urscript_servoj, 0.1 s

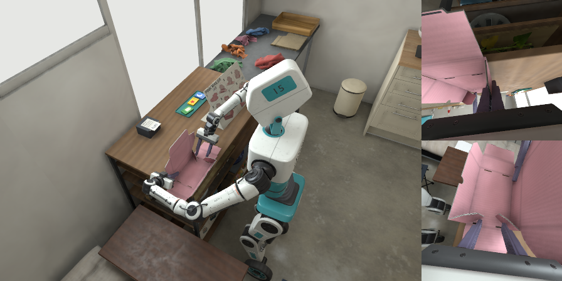R joints 84 31 -97 100 -96 55 -21, 480 -6 896, 14 42 -90, 99 -2 14, 56. L joints 56 39 -56 56 119 -80 90, 552 172 894, -3 -83 -56, 100 -3 0, 2. Torso joints 385. Base. Camera -132 949 2232, 34 -60 -73, -89 -45 -4
servoj([1.4704, 0.5438, -1.6984, 1.7473, -1.6683, 0.9555, -0.3703]) # right
rq_move(143) # right
servoj([0.9717, 0.6822, -0.9706, 0.9827, 2.0767, -1.3901, 1.5715]) # left
rq_move(250) # left
set_torso([0.385])
set_base([0.000, 0.000, 0.0000])

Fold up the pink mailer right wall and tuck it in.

servoj([1.4662, 0.5119, -1.7126, 1.7584, -1.7760, 0.9137, -0.2998]) # right
servoj([0.9645, 0.6855, -0.9673, 0.9918, 2.0794, -1.3786, 1.5726]) # left
rq_move(255) # left
set_base([0.000, 0.000, 0.0001])
